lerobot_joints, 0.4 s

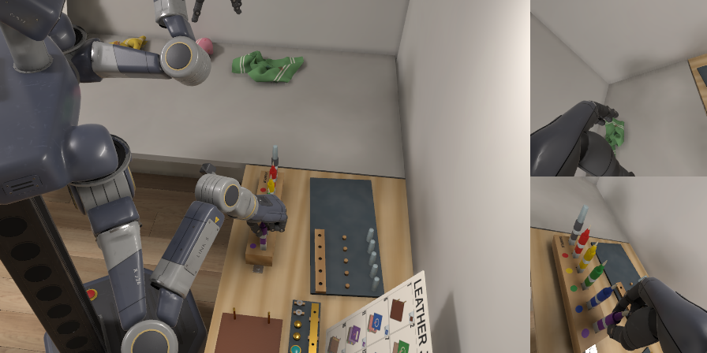R joints 87 59 -91 131 46 -76 30, 392 -242 113, 1 0 -100, 99 16 1, 4, tips 15 32 125, 18 59 125, 7 44 70, -10 42 61, -22 41 56. L joints -32 100 49 98 -70 -112 -56, 478 262 382, 0 0 -100, -100 0 0, 96, tips 15 12 123, 21 -106 124, 4 -106 125, -13 -107 122, -28 -104 102. Torso joints 509. Base. Camera 97 -908 1041, 28 63 -72, 91 -40 0
{"right_j1.pos": 86.7, "right_j2.pos": 59.1, "right_j3.pos": -91.4, "right_j4.pos": 130.7, "right_j5.pos": 45.7, "right_j6.pos": -76.2, "right_j7.pos": 30.2, "right_grip.pos": 5, "right_thumb_x.pos": 15.0, "right_thumb_y.pos": 32.2, "right_thumb_z.pos": 124.8, "right_index_x.pos": 17.7, "right_index_y.pos": 58.9, "right_index_z.pos": 125.4, "right_middle_x.pos": 6.8, "right_middle_y.pos": 44.4, "right_middle_z.pos": 69.5, "right_ring_x.pos": -9.9, "right_ring_y.pos": 42.3, "right_ring_z.pos": 61.4, "right_little_x.pos": -21.7, "right_little_y.pos": 40.7, "right_little_z.pos": 55.7, "left_j1.pos": -32.0, "left_j2.pos": 100.2, "left_j3.pos": 49.0, "left_j4.pos": 98.0, "left_j5.pos": -70.3, "left_j6.pos": -112.5, "left_j7.pos": -56.2, "left_grip.pos": 100, "left_thumb_x.pos": 15.1, "left_thumb_y.pos": 12.0, "left_thumb_z.pos": 123.1, "left_index_x.pos": 21.1, "left_index_y.pos": -105.7, "left_index_z.pos": 124.2, "left_middle_x.pos": 4.0, "left_middle_y.pos": -106.2, "left_middle_z.pos": 125.3, "left_ring_x.pos": -12.5, "left_ring_y.pos": -106.9, "left_ring_z.pos": 121.5, "left_little_x.pos": -28.1, "left_little_y.pos": -104.4, "left_little_z.pos": 102.2, "t1.pos": 509.3, "forward.pos": 0.0, "left.pos": 0.0, "turn_left.pos": 0.0}

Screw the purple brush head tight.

{"right_j1.pos": 86.7, "right_j2.pos": 59.1, "right_j3.pos": -91.4, "right_j4.pos": 130.7, "right_j5.pos": 45.7, "right_j6.pos": -76.2, "right_j7.pos": 30.3, "right_grip.pos": 11, "right_thumb_x.pos": 17.2, "right_thumb_y.pos": 27.9, "right_thumb_z.pos": 124.9, "right_index_x.pos": 15.6, "right_index_y.pos": 64.0, "right_index_z.pos": 125.6, "right_middle_x.pos": 6.8, "right_middle_y.pos": 44.3, "right_middle_z.pos": 69.6, "right_ring_x.pos": -9.9, "right_ring_y.pos": 42.3, "right_ring_z.pos": 61.4, "right_little_x.pos": -21.2, "right_little_y.pos": 40.8, "right_little_z.pos": 55.4, "left_j1.pos": -32.0, "left_j2.pos": 100.2, "left_j3.pos": 49.0, "left_j4.pos": 98.0, "left_j5.pos": -70.3, "left_j6.pos": -112.5, "left_j7.pos": -56.2, "left_grip.pos": 100, "left_thumb_x.pos": 15.1, "left_thumb_y.pos": 12.0, "left_thumb_z.pos": 123.1, "left_index_x.pos": 21.1, "left_index_y.pos": -105.7, "left_index_z.pos": 124.2, "left_middle_x.pos": 4.0, "left_middle_y.pos": -106.2, "left_middle_z.pos": 125.3, "left_ring_x.pos": -12.5, "left_ring_y.pos": -106.9, "left_ring_z.pos": 121.5, "left_little_x.pos": -28.1, "left_little_y.pos": -104.4, "left_little_z.pos": 102.2, "t1.pos": 509.3, "forward.pos": 0.1, "left.pos": 0.0, "turn_left.pos": 0.0}
